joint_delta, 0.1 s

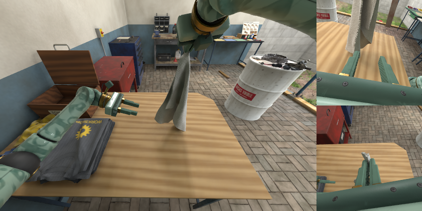R joints 121 30 -80 109 105 -114 102, 537 -102 1295, 78 0 -63, 12 -98 15, 4. L joints 49 36 -35 88 138 -86 -39, 511 108 1037, -2 -94 -35, -100 2 1, 44. Torso joints 343. Base. Head 0 42. Camera 148 0 1387, 74 0 -67, 0 -100 0

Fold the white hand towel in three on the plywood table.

R501500500500501500502499 B500500500 E500500
